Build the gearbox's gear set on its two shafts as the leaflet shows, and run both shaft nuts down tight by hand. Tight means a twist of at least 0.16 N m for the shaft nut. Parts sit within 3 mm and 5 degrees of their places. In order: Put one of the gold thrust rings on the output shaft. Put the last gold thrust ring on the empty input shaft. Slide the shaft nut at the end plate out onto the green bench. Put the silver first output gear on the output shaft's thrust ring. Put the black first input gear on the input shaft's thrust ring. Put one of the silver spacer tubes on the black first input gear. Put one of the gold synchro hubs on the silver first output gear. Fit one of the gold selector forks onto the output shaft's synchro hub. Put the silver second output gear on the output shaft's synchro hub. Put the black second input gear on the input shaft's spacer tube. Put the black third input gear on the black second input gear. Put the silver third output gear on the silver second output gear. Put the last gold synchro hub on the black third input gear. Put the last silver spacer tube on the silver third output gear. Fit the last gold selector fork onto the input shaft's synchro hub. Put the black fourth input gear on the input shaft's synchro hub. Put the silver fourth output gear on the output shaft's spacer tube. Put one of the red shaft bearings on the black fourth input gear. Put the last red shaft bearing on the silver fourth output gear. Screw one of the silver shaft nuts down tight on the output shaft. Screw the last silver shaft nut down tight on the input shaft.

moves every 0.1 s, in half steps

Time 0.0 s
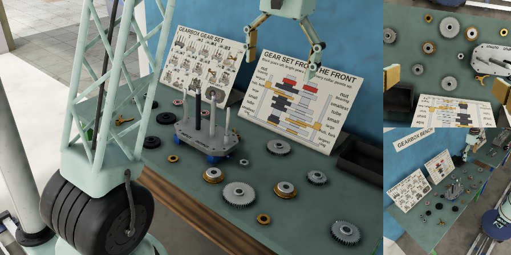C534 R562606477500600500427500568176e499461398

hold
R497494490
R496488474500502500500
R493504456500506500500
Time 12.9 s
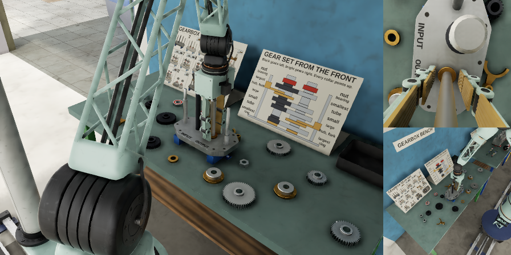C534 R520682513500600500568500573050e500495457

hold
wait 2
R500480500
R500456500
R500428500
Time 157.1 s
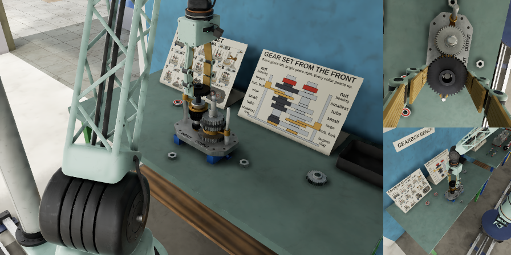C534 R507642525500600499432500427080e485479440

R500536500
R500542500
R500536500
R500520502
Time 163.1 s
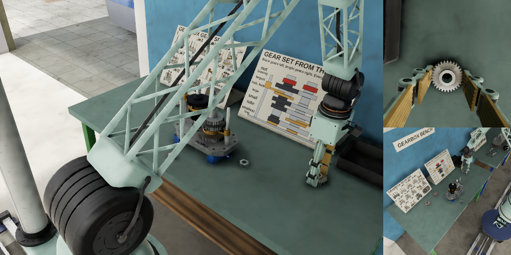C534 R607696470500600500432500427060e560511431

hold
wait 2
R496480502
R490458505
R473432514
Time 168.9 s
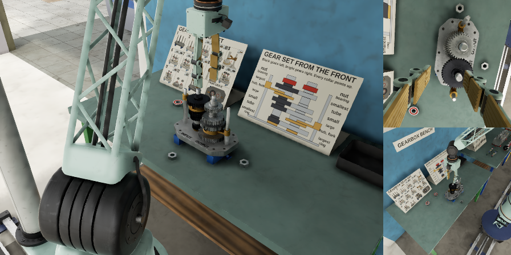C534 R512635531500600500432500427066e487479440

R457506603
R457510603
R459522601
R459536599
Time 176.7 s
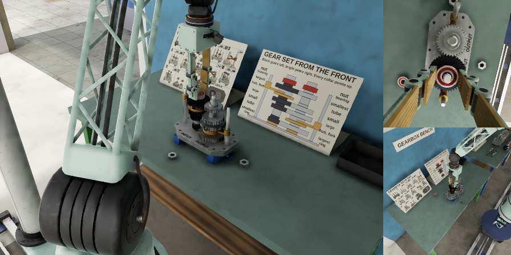C534 R507646525500600500432500427045e486480442

hold
hold
hold
hold
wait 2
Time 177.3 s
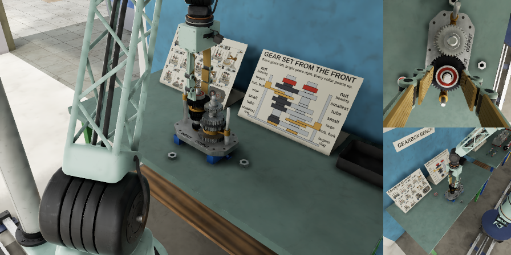C534 R507646525500600500432500427059e486480442

R500478502
R503458512
R507446538
R511456569500500500508
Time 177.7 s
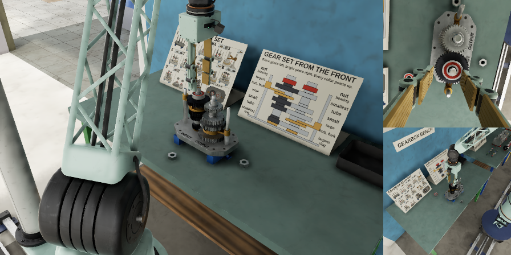C534 R508638530500600500432500427059e485479440

R512490593
R513528601
R515566595
R514586581
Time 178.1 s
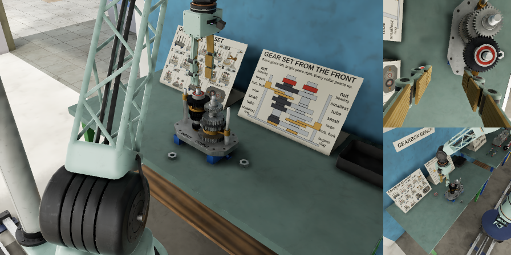C534 R510645549500600498432498427067e487490455

R511596569
R510602563
R508602560
R510602561
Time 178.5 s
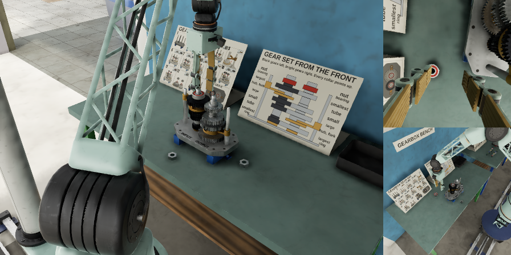C534 R512665562500600498432498427067e491507471

R508602560
R508596554
R505582540
R504568528
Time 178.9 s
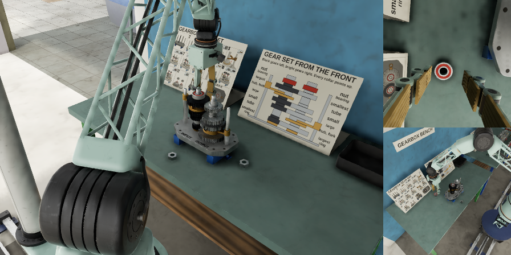C534 R514684572500600498432498427067e493524484

R503546516
R501530508
R500514502
hold
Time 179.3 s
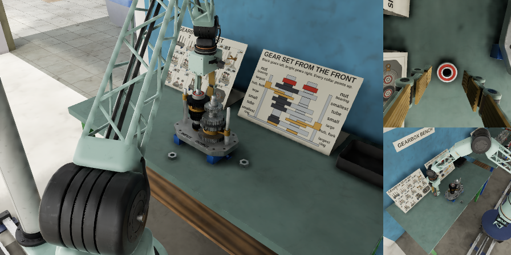C534 R514689574500600500432500427067e494529486

hold
hold
R500518500
R500536500
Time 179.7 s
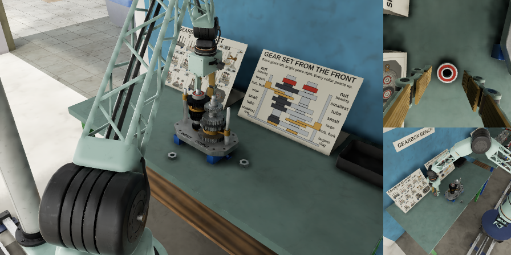C534 R514691574500600500432500427067e494529487

R500540500
R500526500
hold
R500504500
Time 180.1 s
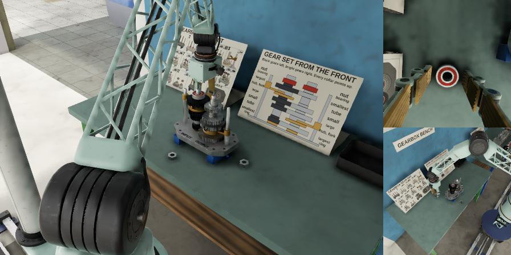C534 R514696574500600500432500427067e494532489

hold
R500500500500500500469
hold
hold
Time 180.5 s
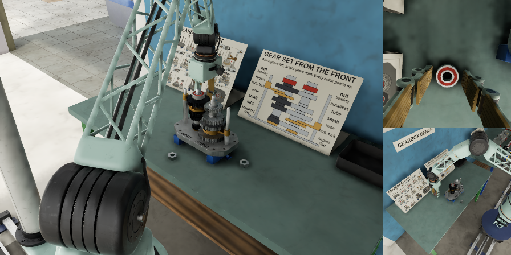C534 R514696574500600500432500427058e494532489

hold
hold
hold
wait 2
R500480500
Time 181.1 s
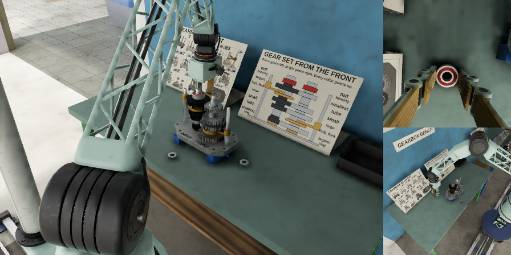C534 R514696574500600500432500427045e494533489

R500454498
R500422494
R501404488
R502396472
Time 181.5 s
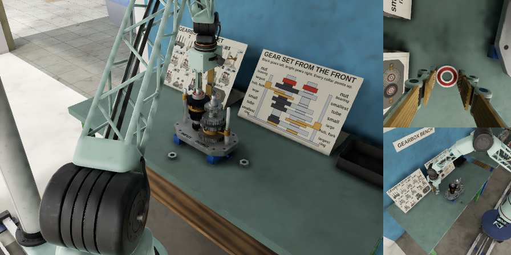C534 R514682573501600501432501427045e493523483

R505394456
R506402439
R507410429
R509416421
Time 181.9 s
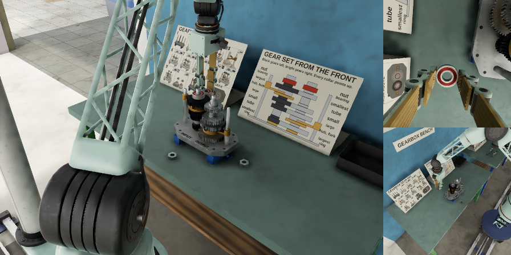C534 R515662561501600502432502427045e492505469

R510418415
R510418413
R508420413
R508426411
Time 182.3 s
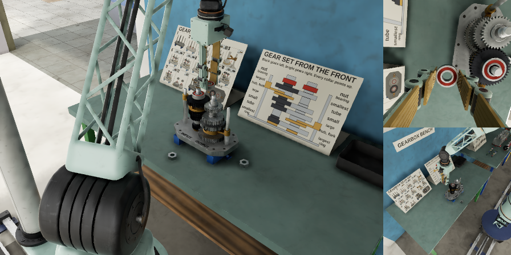C534 R517645543501600502432502427045e491488451

R510436405
R511454401
R509472401
R508490413
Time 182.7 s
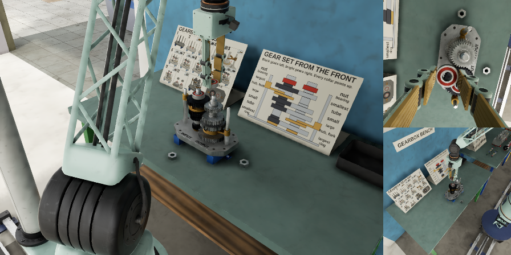C534 R519635523500600502432502427045e490476434

R507502433
R505510458
R504512476
R501508490
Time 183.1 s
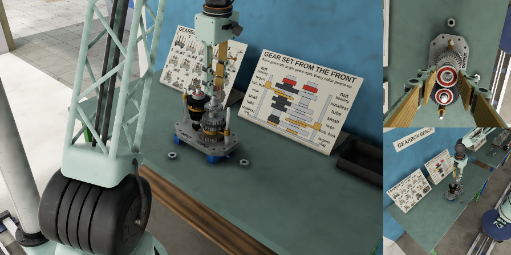C534 R520636513500600501432501427045e490473429

hold
hold
R500510500
R500522498
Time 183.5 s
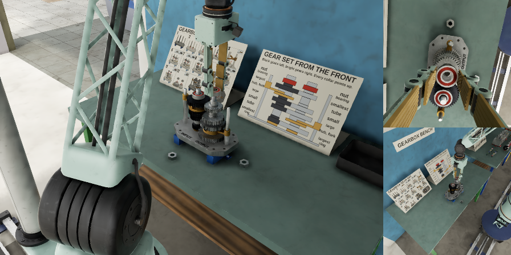C534 R520637512500600500432500427045e490473430

R500528500
R502526500
R500526500
R500526500
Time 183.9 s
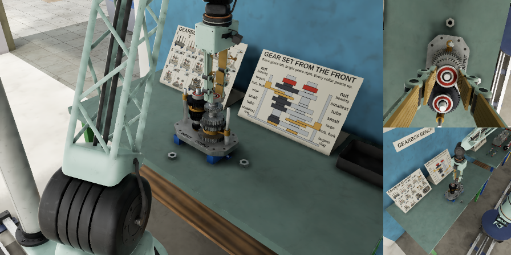C534 R520643512500600500432500427045e492476433

R500520500
R500514500
R500508500
hold
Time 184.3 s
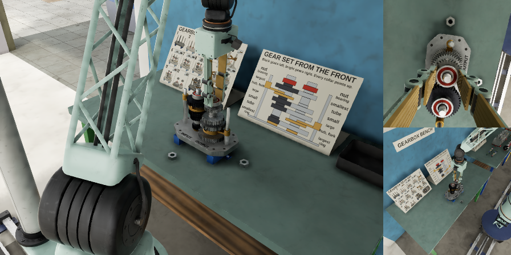C534 R520646512500600500432500427045e492477435

hold
R500500500500500500515
R500500500500500500514
hold
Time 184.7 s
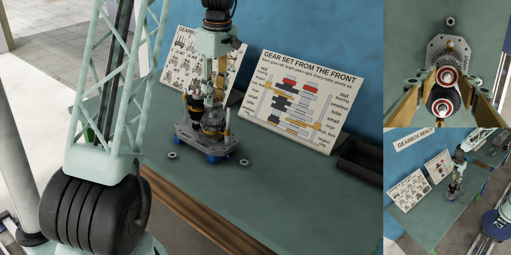C534 R520646512500600500432500427054e492477435

hold
hold
hold
R504482496
R509468491
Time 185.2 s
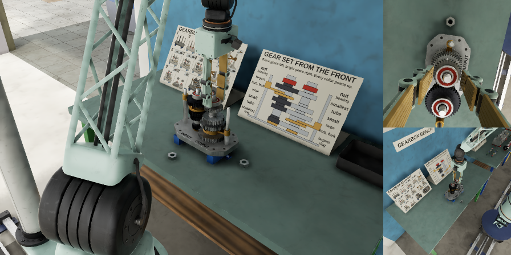C534 R520645512500600500432500427059e492476434

R528482474500496500500
R547516461500492500493
R557554454500492502500
R553576456500492500500
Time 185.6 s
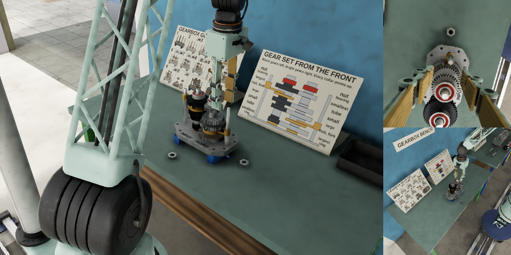C534 R528647505499600501435500424058e497476431

R549590459498490498500
R545592461500490498500
R546590463500492498500
R546590463500492498500
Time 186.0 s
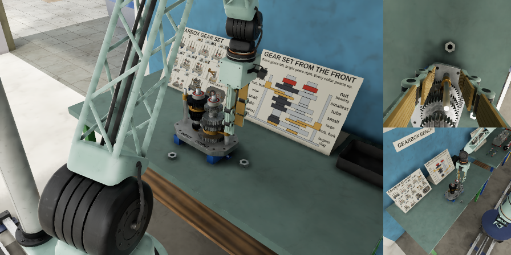C534 R539666497499600500440499420052e509484439

R542586465500492498500
R538582469500492496500
R526570476502494496500
R517556485
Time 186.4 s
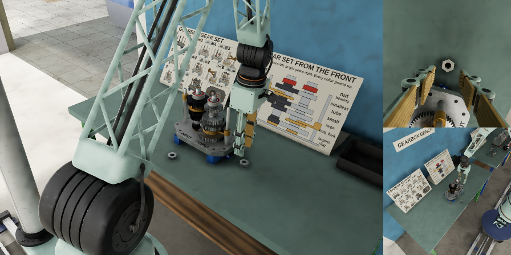C534 R546684490499600500445499417052e520493445

R509536491500498498500
R506522498
R502510498500500498500
hold
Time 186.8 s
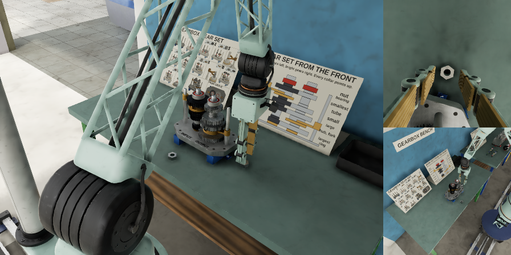C534 R548689489499600500446500416052e523497448

R500500500
hold
R500504500
R500518500
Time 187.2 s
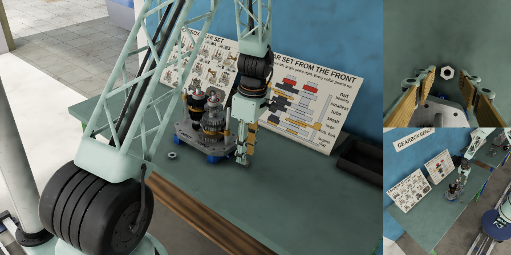C534 R548689489500600500446500416052e523497448

R500534500
R500536500
R498526498
R500512500
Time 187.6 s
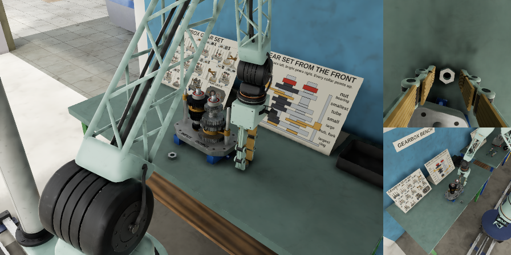C534 R548696489500600500446500416052e525502452

hold
hold
R500500500500500500467
hold
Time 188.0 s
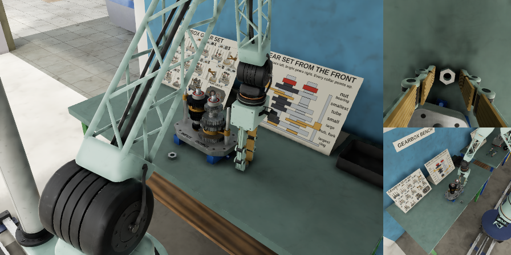C534 R548696489500600500446500416052e525502452

hold
hold
hold
hold
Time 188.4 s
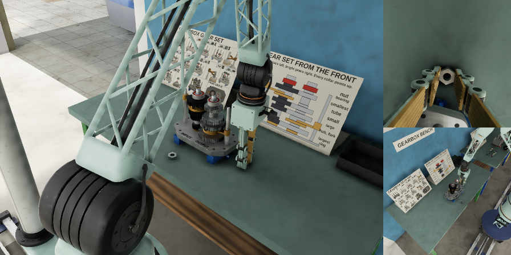C534 R548696489500600500446500416029e525502452

hold
hold
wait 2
R500480500500494500500
R500456500500484500500
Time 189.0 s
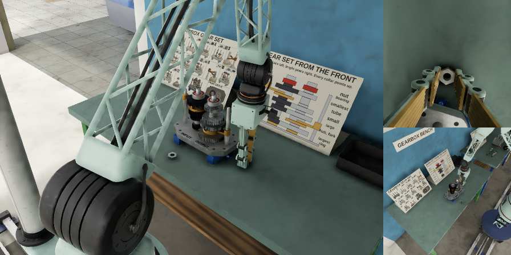C534 R548694489500600500448500414029e525501452

R498428498500474500500
R500412500500468500500
R500400500498464500500
R500394500498460502500
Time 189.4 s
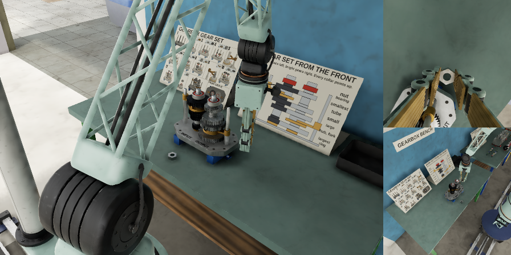C534 R548675489501600501471501404029e518489441

R498396502498460502500
R496394504498460502500
R491400511498460500500
R483404515498460500500
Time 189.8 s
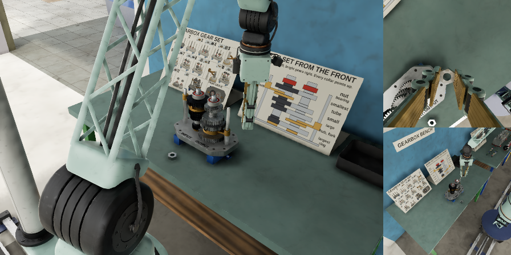C534 R546653490501600501500501400029e509477428

R470412528498460500500
R455422539498460502500
R441438550498460502500
R434452557498460502500
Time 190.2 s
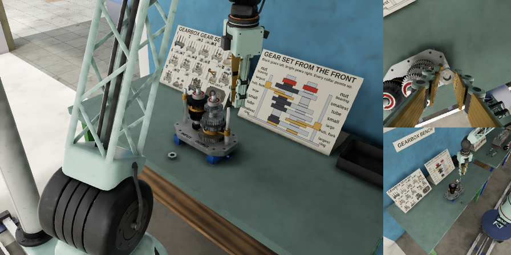C534 R536637498501600500529500404029e499471422

R430472561500460502500
R430488561500464502500
R439500552502470502500
R453506539502476504500
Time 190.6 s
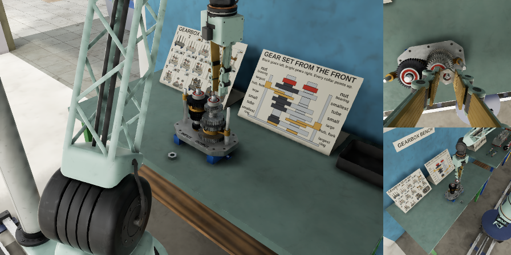C534 R523635510502600499552498414029e491472427

R472510524502484504500
R487510513502490504500
hold
R500502500
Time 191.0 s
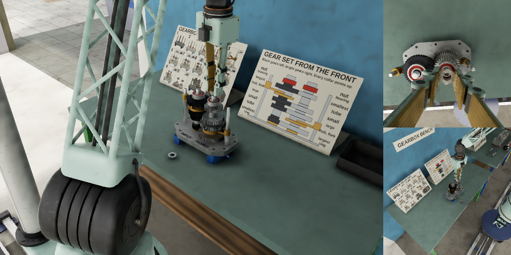C534 R520636512500600500557500418029e491473430

hold
hold
R498504502
R498508504
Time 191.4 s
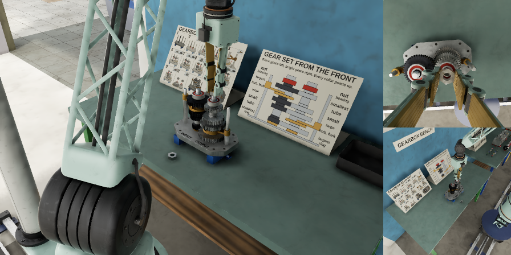C534 R520637512500600500557500418029e491473430

R498516504
R500520500
R500520500
R500516500
